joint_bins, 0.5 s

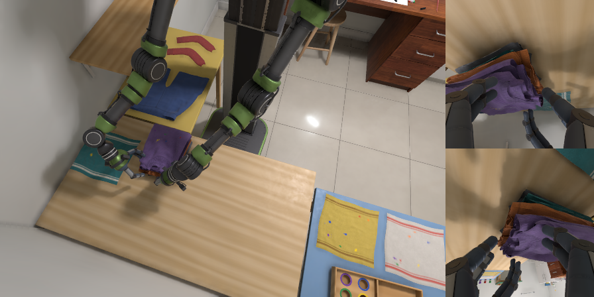R joints 18 29 48 48 -75 129, 593 -261 108, -29 41 -87, -85 -53 3, 72, tips 0 -45 145, 12 44 147, -12 44 147. L joints -25 28 49 39 -40 169, 579 -140 107, -24 -47 -85, 90 -43 -2, 73, tips 0 45 145, 12 -44 147, -12 -44 147. Torso joints 726. Base. Camera 780 198 1081, -38 -14 -91, -37 93 1

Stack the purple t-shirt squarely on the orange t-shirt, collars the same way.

128 124 133 134 133 122 148 128 128 128 128 128 128 128 128 128 127 125 133 125 135 125 147 128 128 128 128 128 128 128 128 128 128 128 128 128
